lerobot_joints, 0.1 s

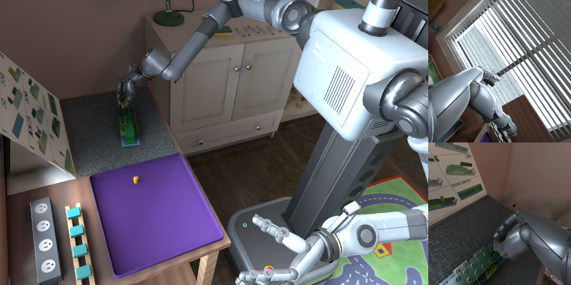R joints 29 81 -62 100 34 -48 133, 591 -454 72, 33 29 -90, 37 -92 -16, 0, tips 15 35 123, 25 58 125, 6 45 63, -14 43 56. L joints -31 32 1 130 -25 -11 150, 498 320 296, 78 -62 2, -62 -78 8, 96, tips 17 13 122, 29 -106 123, 6 -107 125, -18 -107 121. Torso joints 647. Base. Camera 732 543 849, -34 -63 -70, -92 38 10
{"right_j1.pos": 29.3, "right_j2.pos": 81.2, "right_j3.pos": -61.7, "right_j4.pos": 99.7, "right_j5.pos": 34.0, "right_j6.pos": -47.8, "right_j7.pos": 132.6, "right_grip.pos": 0, "right_thumb_x.pos": 14.7, "right_thumb_y.pos": 35.2, "right_thumb_z.pos": 122.6, "right_index_x.pos": 24.5, "right_index_y.pos": 58.3, "right_index_z.pos": 124.8, "right_middle_x.pos": 5.6, "right_middle_y.pos": 44.6, "right_middle_z.pos": 63.2, "right_ring_x.pos": -13.6, "right_ring_y.pos": 43.1, "right_ring_z.pos": 56.1, "left_j1.pos": -31.2, "left_j2.pos": 32.4, "left_j3.pos": 1.2, "left_j4.pos": 129.7, "left_j5.pos": -24.9, "left_j6.pos": -11.0, "left_j7.pos": 149.9, "left_grip.pos": 100, "left_thumb_x.pos": 16.8, "left_thumb_y.pos": 12.6, "left_thumb_z.pos": 122.0, "left_index_x.pos": 29.1, "left_index_y.pos": -106.0, "left_index_z.pos": 123.5, "left_middle_x.pos": 5.6, "left_middle_y.pos": -106.9, "left_middle_z.pos": 124.6, "left_ring_x.pos": -18.0, "left_ring_y.pos": -107.0, "left_ring_z.pos": 121.0, "t1.pos": 647.4, "forward.pos": 0.0, "left.pos": 0.0, "turn_left.pos": 0.0}

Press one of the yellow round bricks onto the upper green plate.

{"right_j1.pos": 29.3, "right_j2.pos": 81.2, "right_j3.pos": -61.7, "right_j4.pos": 99.7, "right_j5.pos": 33.9, "right_j6.pos": -47.8, "right_j7.pos": 132.7, "right_grip.pos": 0, "right_thumb_x.pos": 25.7, "right_thumb_y.pos": 62.2, "right_thumb_z.pos": 110.6, "right_index_x.pos": 22.5, "right_index_y.pos": 28.3, "right_index_z.pos": 108.8, "right_middle_x.pos": 5.6, "right_middle_y.pos": 44.7, "right_middle_z.pos": 63.2, "right_ring_x.pos": -13.4, "right_ring_y.pos": 43.2, "right_ring_z.pos": 56.1, "left_j1.pos": -31.2, "left_j2.pos": 32.4, "left_j3.pos": 1.2, "left_j4.pos": 129.7, "left_j5.pos": -24.9, "left_j6.pos": -11.0, "left_j7.pos": 149.9, "left_grip.pos": 100, "left_thumb_x.pos": 16.8, "left_thumb_y.pos": 12.6, "left_thumb_z.pos": 122.0, "left_index_x.pos": 29.1, "left_index_y.pos": -105.9, "left_index_z.pos": 123.5, "left_middle_x.pos": 5.6, "left_middle_y.pos": -106.9, "left_middle_z.pos": 124.6, "left_ring_x.pos": -18.0, "left_ring_y.pos": -107.0, "left_ring_z.pos": 121.0, "t1.pos": 647.4, "forward.pos": 0.0, "left.pos": 0.0, "turn_left.pos": 0.0}
